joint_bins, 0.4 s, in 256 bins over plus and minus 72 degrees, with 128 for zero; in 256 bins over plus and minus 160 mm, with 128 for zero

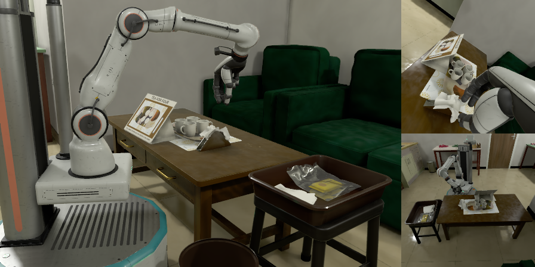R joints -9 20 81 5 102 -133, 567 212 224, 0 0 -100, -25 97 0, 26, tips 22 42 176, 33 90 178, 9 90 178, -14 57 94, -31 56 84. Torso joints 65. Base. Camera 272 -1232 490, 13 95 -27, 99 -13 1

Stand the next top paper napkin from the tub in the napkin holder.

done
